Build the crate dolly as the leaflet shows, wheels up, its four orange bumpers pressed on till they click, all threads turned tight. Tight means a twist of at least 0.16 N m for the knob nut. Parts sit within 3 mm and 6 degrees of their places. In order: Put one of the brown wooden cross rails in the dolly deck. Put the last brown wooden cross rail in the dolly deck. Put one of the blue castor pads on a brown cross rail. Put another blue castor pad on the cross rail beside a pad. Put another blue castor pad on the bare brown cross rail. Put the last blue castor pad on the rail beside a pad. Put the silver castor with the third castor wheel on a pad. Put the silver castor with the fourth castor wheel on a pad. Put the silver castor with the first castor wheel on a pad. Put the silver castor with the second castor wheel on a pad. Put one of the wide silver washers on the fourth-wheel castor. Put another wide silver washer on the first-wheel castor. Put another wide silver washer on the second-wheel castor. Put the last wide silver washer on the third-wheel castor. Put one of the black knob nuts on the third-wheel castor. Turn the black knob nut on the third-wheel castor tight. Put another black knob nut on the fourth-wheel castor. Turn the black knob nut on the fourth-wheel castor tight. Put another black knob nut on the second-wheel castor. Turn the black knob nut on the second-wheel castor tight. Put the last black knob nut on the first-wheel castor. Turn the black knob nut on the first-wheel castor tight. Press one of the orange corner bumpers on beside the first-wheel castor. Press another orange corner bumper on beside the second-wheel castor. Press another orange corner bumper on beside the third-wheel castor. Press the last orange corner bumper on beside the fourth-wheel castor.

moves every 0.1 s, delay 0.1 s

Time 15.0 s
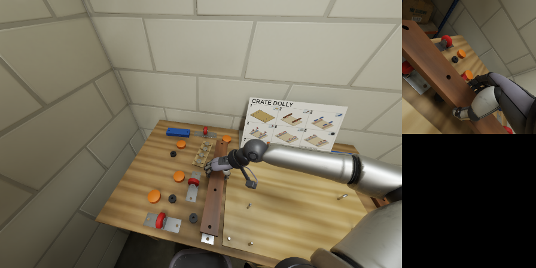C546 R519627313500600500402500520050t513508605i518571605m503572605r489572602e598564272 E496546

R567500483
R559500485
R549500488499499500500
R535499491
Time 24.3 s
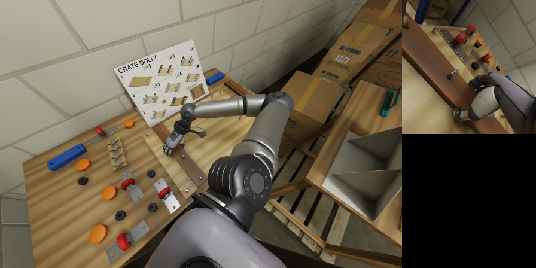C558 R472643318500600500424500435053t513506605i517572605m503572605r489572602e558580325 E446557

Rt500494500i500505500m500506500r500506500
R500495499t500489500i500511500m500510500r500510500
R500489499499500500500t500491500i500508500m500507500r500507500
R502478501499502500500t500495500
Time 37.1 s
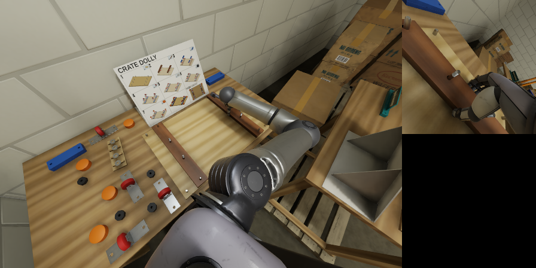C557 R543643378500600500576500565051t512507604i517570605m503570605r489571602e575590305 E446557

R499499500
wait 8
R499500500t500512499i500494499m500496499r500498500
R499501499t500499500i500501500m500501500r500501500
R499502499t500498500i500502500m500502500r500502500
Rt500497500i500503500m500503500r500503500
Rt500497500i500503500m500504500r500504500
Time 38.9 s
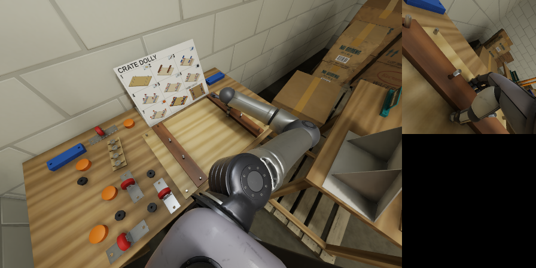C558 R543644378500600500576500565069t512498604i517579605m503579606r489579603e575590305 E446557

hold
Rt500501500
hold
R499498500r501500500
hold
R499496500
R500492499
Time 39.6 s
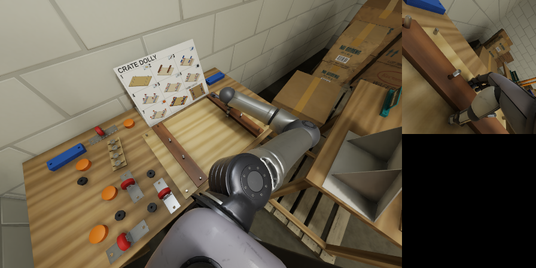C558 R543643378500600500576500565074t512496604i517582605m503582605r490583602e575590305 E446557

R500483499
R499471499
R499466500
R499467500
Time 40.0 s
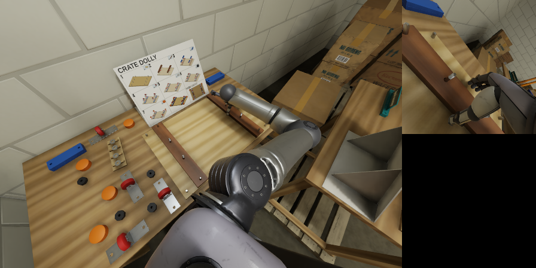C558 R543638378500600500576500565074t512496604i517582605m503582605r490583602e576590305 E446557

R499475499
R499485499
R499493499
hold
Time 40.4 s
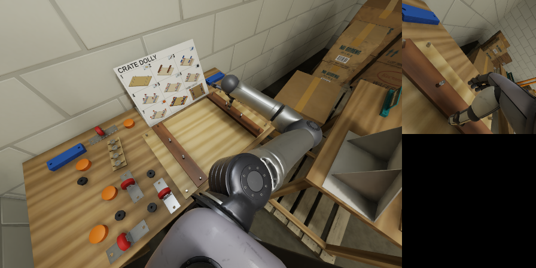C558 R543629378500600500576500565074t512496604i517582605m503582605r490583602e576589305 E446557

R499499500
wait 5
R500500500
hold
hold
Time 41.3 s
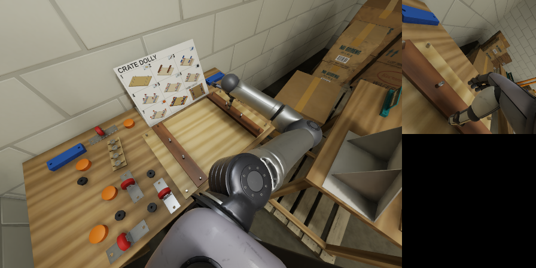C558 R543629378500600500576500565074t512496604i517582605m503582605r490583602e576589305 E446557

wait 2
Rt500499500i501502500m500501500r500498500
Rt500497500i502504500m500503500r500481498
Rt501495499i502505499m501505500r501457482
Rt501495499i502505499m502506500r502454461
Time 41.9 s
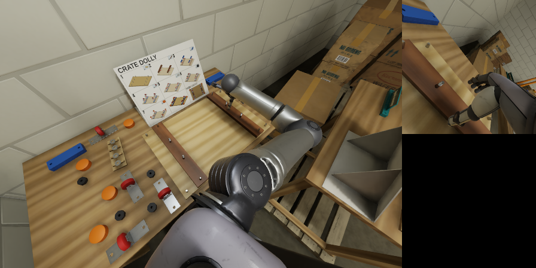C558 R543629378500600500576500565078t512494604i518585605m503584605r490572602e576589305 E446557

Rr501470457
hold
Rt500499500
Rr500500496
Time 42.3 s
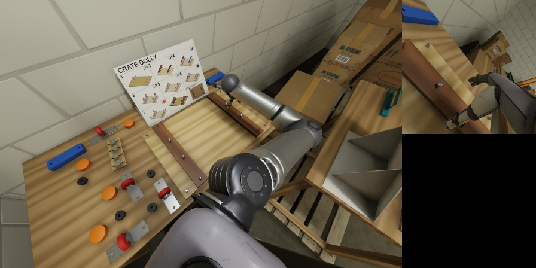C558 R543629378500600500576500565081t513490603i520590604m505589605r491533558e576589305 E446557

hold
B500499501
B499491507
B498477519
B497462531
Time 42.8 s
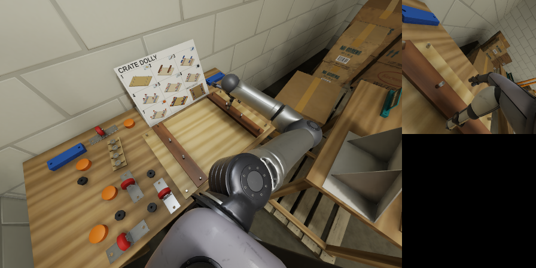C557 R544629378500600500576500565081t513490603i520590604m505589605r491533556e576589306 E446557

B497450540
B497443546
B497440550
B497442549
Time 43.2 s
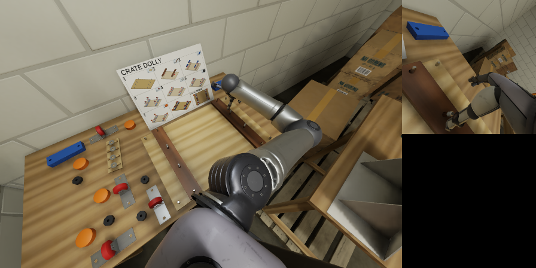C557 R543629378500600500576500565081t513490603i520590604m505589605r491533556e576589305 E446557

B497448543
B497458534
B498471524
B499486512
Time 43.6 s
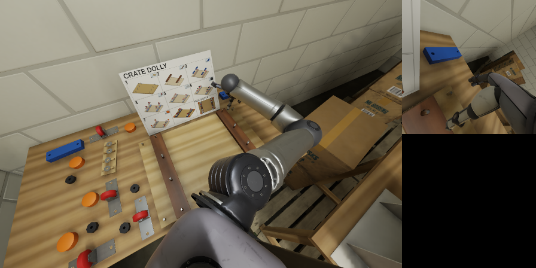C558 R543629377500600500576500565081t513490603i520590604m505589605r491533556e575589304 E446557

hold
hold
hold
hold
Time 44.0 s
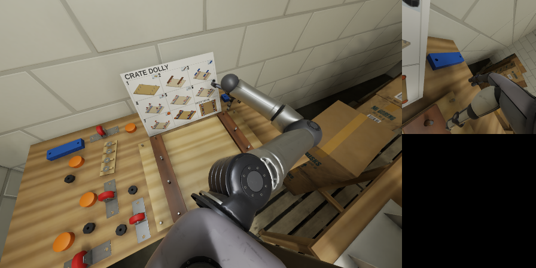C557 R543629378500600500576500565081t513490603i520590604m505589605r491533556e576589305 E446557

hold
hold
hold
R500499502500497500500t500506501i500492501m500494500
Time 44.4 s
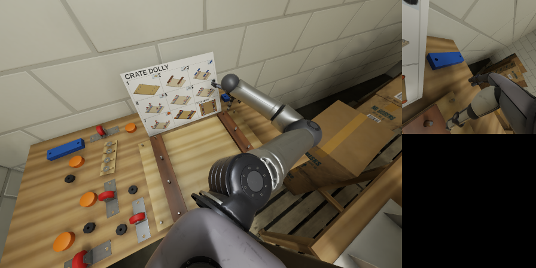C558 R543629378500600500576500565081t513490603i520590604m505589605r491533556e576589305 E446557

R500500506500494500500t500511501m500489500
R502500512500488500500t500508501i500493501
R502499518500482500500t500505500i500495500m500496500
R503499525500474500500t500502500i500497500
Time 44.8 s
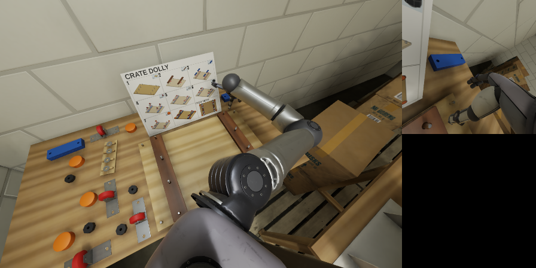C558 R544629380500600500571500570070t513498605i520582605m505580605r491533556e576589305 E446557

R504499532500468500500t500510501i500494501m500496500r500501498
R505499536501464500500t500504500i500498500m500498499r500501500
R505499538501462500500t500512500i500494500m500494499r500501498
R506499538501461500500t500496499i500501499m500501500r500500501
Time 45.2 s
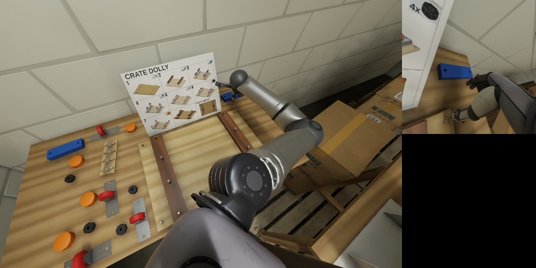C558 R545629390500600499543501590059t513505605i520576606m505577605r491534555e576588305 E446557

R506498539501461500500i500502500
R505498538501462500500
R504500537501463500500m500501500
R504503532501467500500
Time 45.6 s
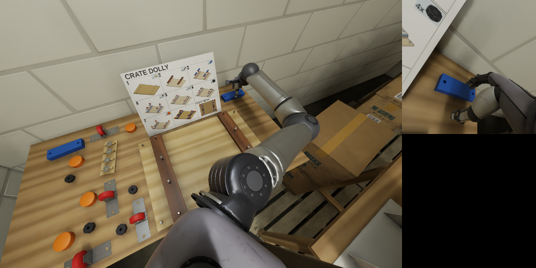C558 R547629403500600499498501600063t513502604i520577605m505578605r491534555e573586310 E446557

R503508527501473500500
R502515519501480500500
R502519512501487499500
R502518506501493499500
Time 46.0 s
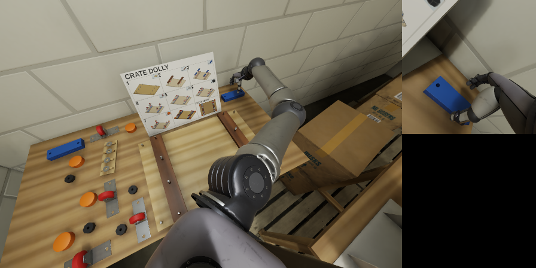C558 R548632413499600499464501593064t513501604i520578606m505578605r491534556e565583319 E446557

R501513502
R500507500
hold
R499500498
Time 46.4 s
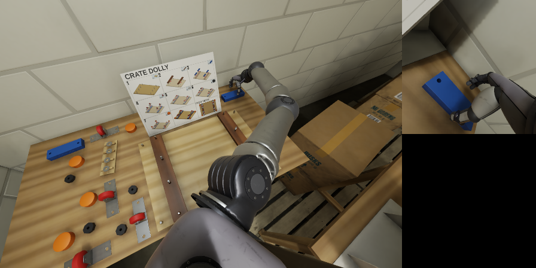C558 R549638415500600500458500591064t513501604i520577606m505578605r491534556e562582322 E446557

hold
hold
hold
R499499499
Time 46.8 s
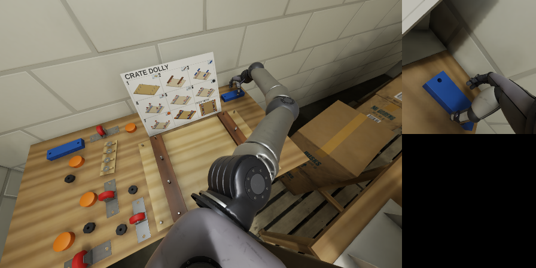C558 R549638415500600500458500591064t513501604i520577606m505578605r491534556e562582322 E446557

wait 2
R499501498
R498504498
R498510497
R498515498t500506500i500497500m500496500
R498516498t500507500i500496500m500495500
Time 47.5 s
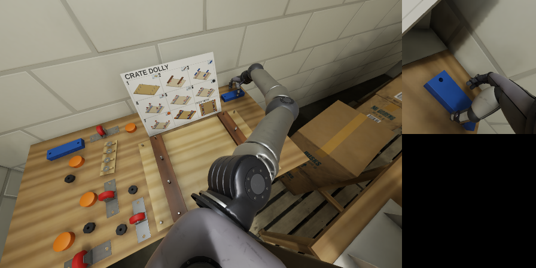C558 R549640415500600500458500591064t513501604i520578606m505578605r491534556e562582322 E446557

R499513499m500495500e496505501
R499507498t500506500i500496500m500495500e498505501
Rt500505500i500496500m500495500e499503501
R499500498t500505500i500496500m500495500
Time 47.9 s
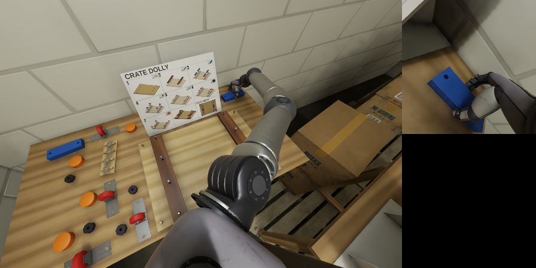C558 R549645415500600500458500591052t513508604i520573606m505572605r491534556e561583322 E446557

Rt500505500i500496500m500495500
Rt500499500i500495500m500499500
Rm500501500
Rt500504500i500499500m500498500
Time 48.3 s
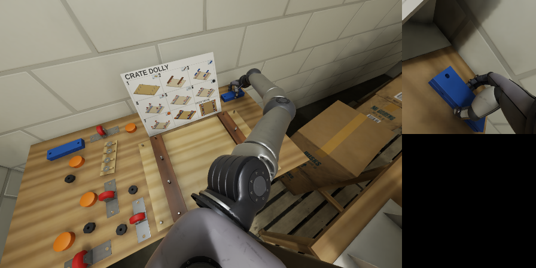C558 R549645415500600500458500591046t513510604i520568606m505569605r491534556e561584322 E446557

Rt501515499i500496500m500493499r500500498
Rt501523496i499492499m500489498
Rt502524495i499490498m500489497r500500497
Rt501524495i499488498m500487497
Rr500500498
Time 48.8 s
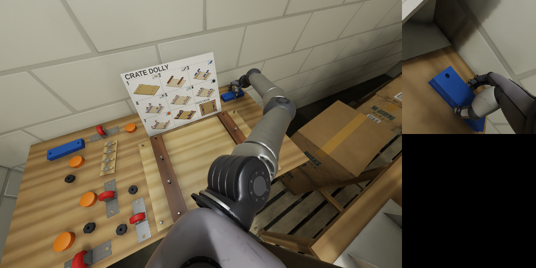C558 R549645415500600500458500591043t513513604i520568605m506568605r491534553e561584322 E446557

Rr500500498
Rm499487497r500500498
R499498498
Rr500500498
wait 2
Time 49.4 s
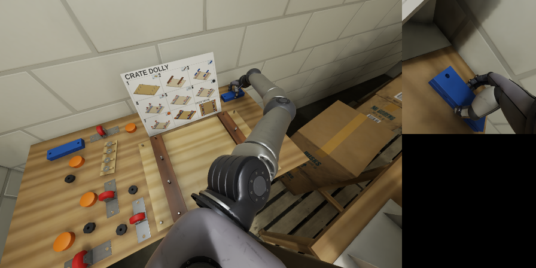C558 R549645415500600500458500591043t513513605i520568605m505568605r491534550e561584322 E446557

R500494494501498501500r500501498
R501487489501494501500
R504476480500487501500
R506465472500481500500
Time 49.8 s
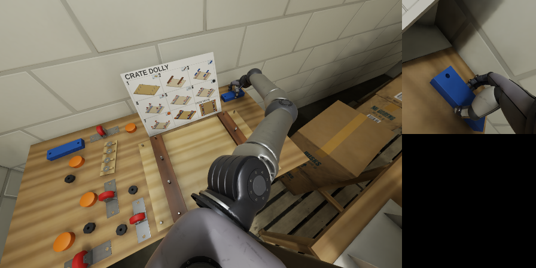C558 R549644413500600500456500590043t513513605i520568605m505568605r491535548e563585320 E446557

R509460461500473500500r500501499
R510461453501467500500
R508470448501462500500
R503481446500460500500
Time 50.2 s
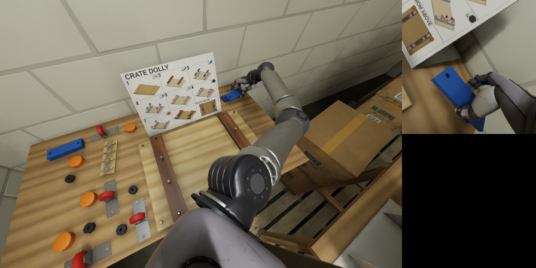C558 R552632402499600500433499574043t513513605i520568605m505568605r491536547e571588312 E446557

R496491447500460500500
R490496448500459500500e508510484
R484499450500459500500
R478500451499459500500
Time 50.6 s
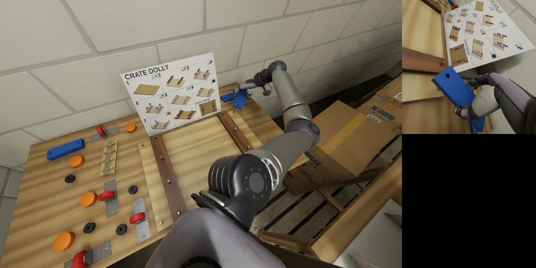C558 R552627384500600501406499535043t513513605i520568605m505568605r491536547e576590304 E446557

R473500453499460499500
R469500455499461500500
R470500461499466500500
R473501468499471500500
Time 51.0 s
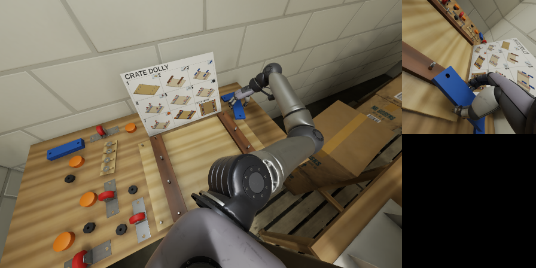C558 R544627368500600501401500488043t513513605i520568605m505568605r491536547e577592301 E446557

R479504477499479500500
R485507485500486501500
R491509491e498506501
R496509496500497500500
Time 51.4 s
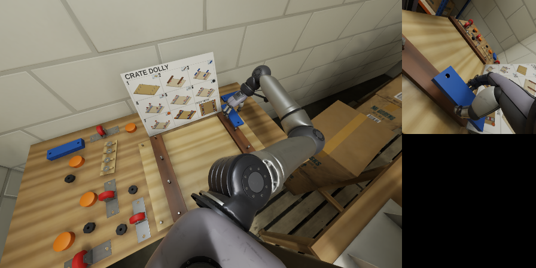C558 R537628359500600501408500461043t513513605i520568605m505568605r491536547e578592300 E446557

R498506498
hold
hold
hold
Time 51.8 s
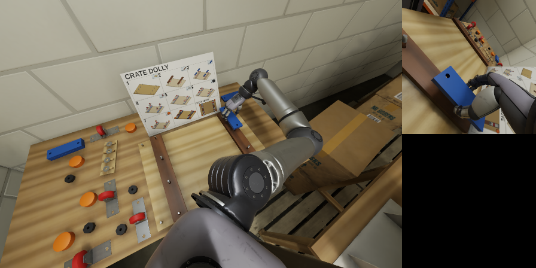C558 R536631358500600501409500458043t513513605i520568605m505568605r491536547e577593300 E446557

hold
hold
hold
R499500501
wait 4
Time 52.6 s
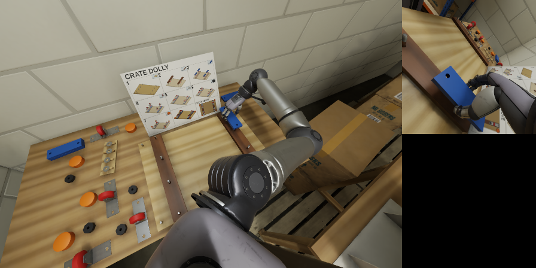C558 R536631358500600501409500458043t513513605i520568605m505568605r491536547e577593300 E446557

hold
R499500499499500500500
R499501500
R499503500
R499505500
R499505499
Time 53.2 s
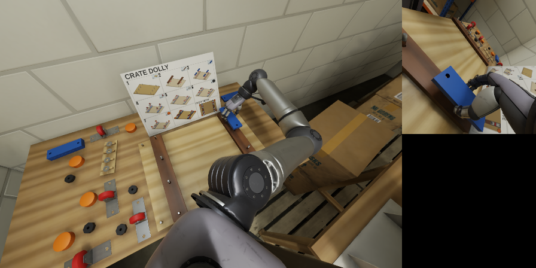C558 R536632358500600500409499458043t513513605i520568605m505568605r491536547e577593301 E446557

R500506499
R499506499
R499506500
R499506500
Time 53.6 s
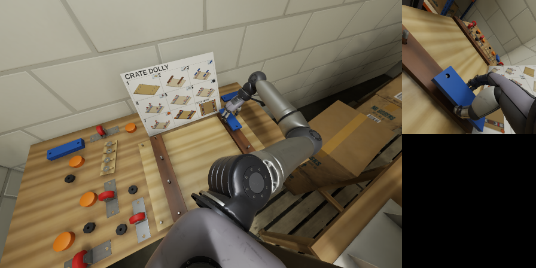C558 R536634358500600500409500458043t513513605i520568605m505568605r491536547e577593301 E446557

R499505500
R499505500
R499506500
R499506500
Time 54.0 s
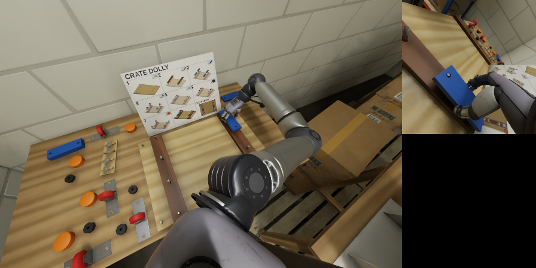C558 R536636358500600500409499458043t513513605i520568605m505568605r491536547e577594301 E446557

R499506500
R499506500
R499506500
R499506499
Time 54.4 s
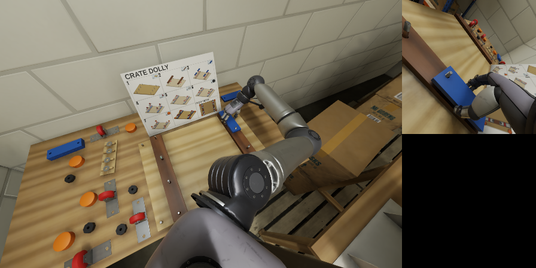C558 R536638358499600500409499458043t513513605i520568605m505568605r491536547e577594301 E446557

R499505500
hold
hold
hold
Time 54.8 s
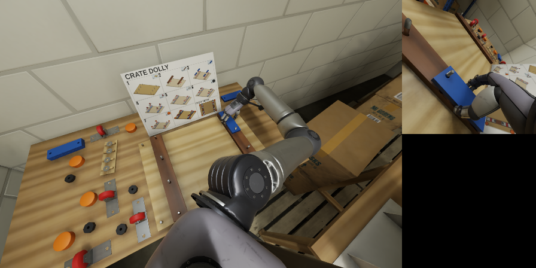C557 R536640358499600500409499458043t513513605i520568605m505568605r491536547e577594301 E446557

R499500500
hold
hold
hold
R499499500
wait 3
R499500500t501517497i499492499m500491498
Rt500505500i500498500m500497500
R499501499t500499500i500501500m500501500
Rt500498500i500502500m500502500
Rt500497500i500503500m500504500
Rt500495500i500505500m500505500
Rt500490500i500509500m500512500r500499504
Rt500492500i500506500m500513500
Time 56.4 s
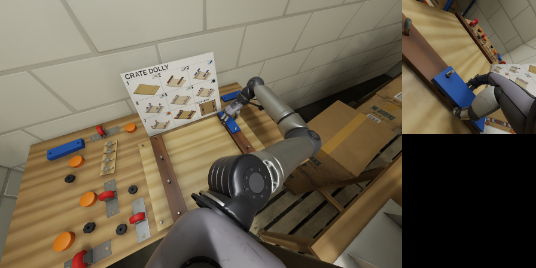C558 R536640358499600500409499458052t513507605i520573605m505571605r491536547e577594300 E446557

Rm500505500r500499504
Rm500499500r500499505
hold
Rr500499504
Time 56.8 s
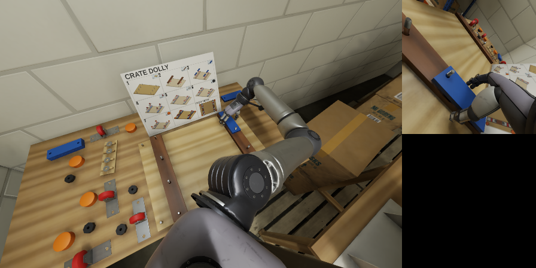C558 R536640358500600500409500458065t513501605i520577605m505579605r491534553e577594300 E446557

R499499500
hold
R499498500
R499494500
R499488500500501499500
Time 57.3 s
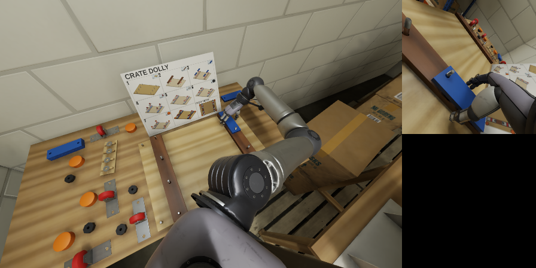C558 R536640358499600500409500458065t513500605i520577605m505578605r491534556e577594300 E446557

R500478503500503499500
R501471508500507499500
R503471517500514500500
R505477526500521500500
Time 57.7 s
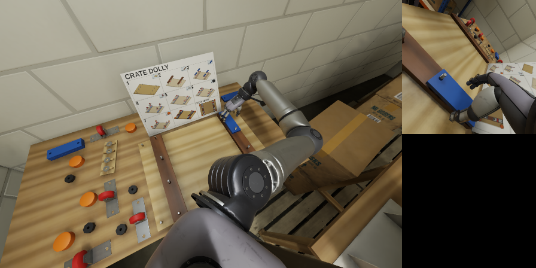C558 R536632360500600500407500463065t513500605i520577605m505578605r491534556e577593301 E446557

R507486535500528500500
R509493542500534500500
R509498547500538500500e493498512
R510499549500539500500e492497512
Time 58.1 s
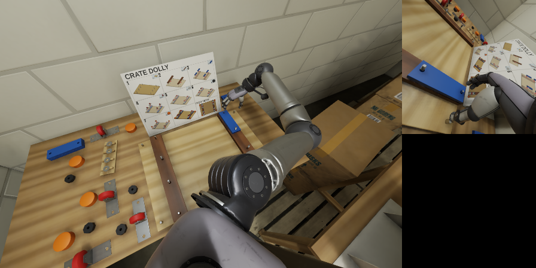C558 R539628372500600499400500496065t513500605i520577605m505578605r491534556e576590304 E446557

R510500549501540499500e491498515
R510500549501540499500e491495514
R511500549501540499500
R511500549501540500500
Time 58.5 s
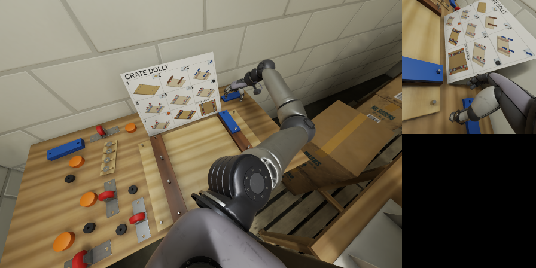C558 R543628390500600499410501543065t513500605i520577605m505578605r491534556e573589309 E446557

R511502548501539500500
R510506546501538499500
R508515540500533499500
R506523533500527499500
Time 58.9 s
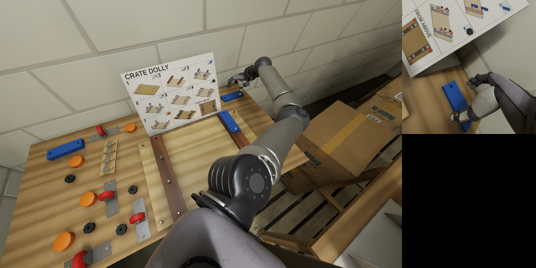C558 R547629406500600499438501579065t513500605i520577605m505578605r491534556e569585315 E446557

R504528524501519499500
R503528515501513499500
R503522507
R502515502501503500500
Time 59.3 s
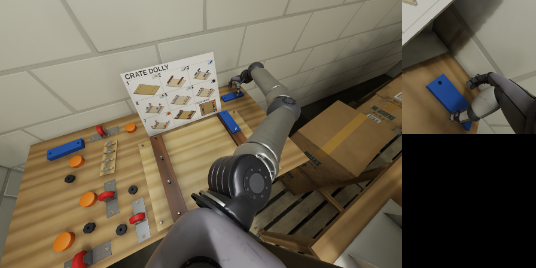C558 R548639414500600499458501591065t513500605i520577605m505578605r491534556e563582321 E446557

R500507500501501500500
hold
hold
hold
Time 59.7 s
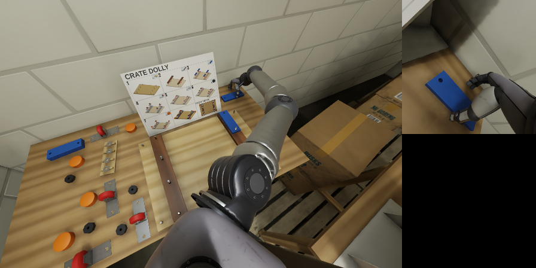C558 R549642415500600500459500591065t513500605i520577605m505578605r491534556e561582322 E446557

hold
hold
R499499498
R499499497
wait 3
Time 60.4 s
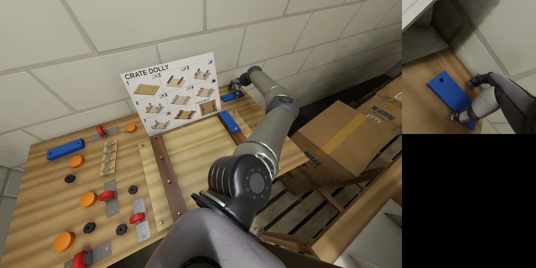C558 R549642415500600500459500591065t513500605i520577605m505578605r491534556e562582322 E446557

R499499499
R499500499
R499502499
R499508499
R499513498t500503500i500496500m500496500
R499515499t500504500i500495500m500495500
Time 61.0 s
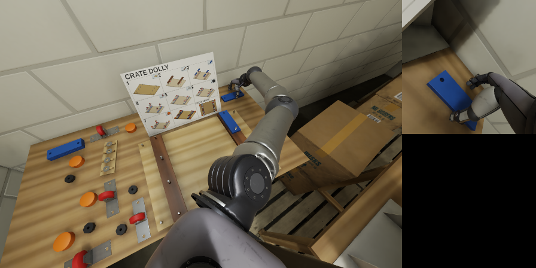C558 R549643415500600500459500591065t513500605i520577605m505578605r491534556e561582322 E446557

R499512499t500504500i500495500m500495500
R499506499t500504500i500495500m500495500
R500502498t500504500i500495500m500495500
Rt500504500i500495500m500495500
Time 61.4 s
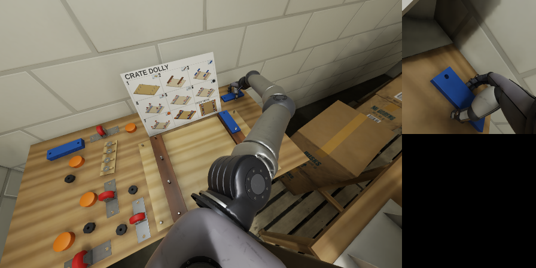C558 R549648415500600500459500591055t513504605i520572605m505572605r491534556e560582323 E446557

Rt500504500i500495500m500495500
Rt500504500i500495500m500495500
Rt500504500i500495500m500495500
Rt500499500i500501500m500495500
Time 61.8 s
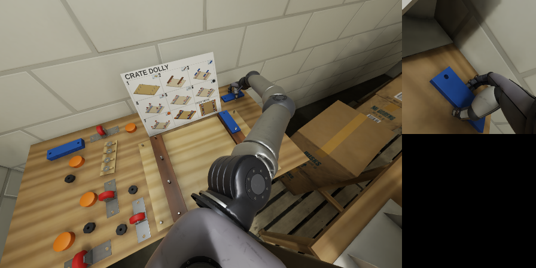C558 R549648415500600500459500591046t513508605i520566605m505567605r491534556e560582323 E446557

Rt500508499i500497499m500497499r500500499
Rt501518498i499493499m500494498r500500498
Rt501525495i499489498m500491497r500500497
Rt501523496m500490498
R499498499t501524495i499487498m500488497r500500498
R499494499i499486498r500500498
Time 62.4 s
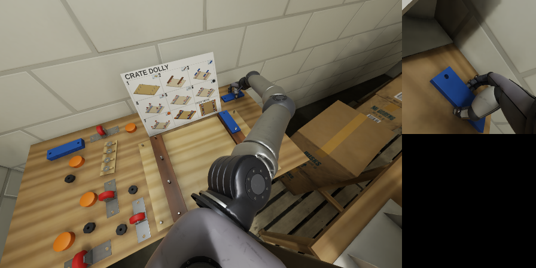C558 R549648415500600500459500591043t513511604i520566605m505566605r491534553e560582323 E446557

R499488499r500500498
R499479498
R499473498m499488497r500500498
R499474498
